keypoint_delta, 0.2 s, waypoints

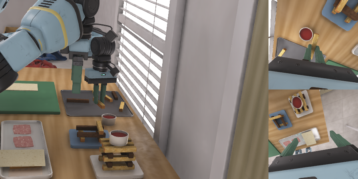R -124 312 1089, 0 100 0, 15 0 -99, 110. L -83 502 1537, 1 100 1, -90 1 -43, 14. Base. Camera 589, 3 28 96, 100 -10 0

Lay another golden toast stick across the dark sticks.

R500500500 L488494437500500504494500494 B500500500
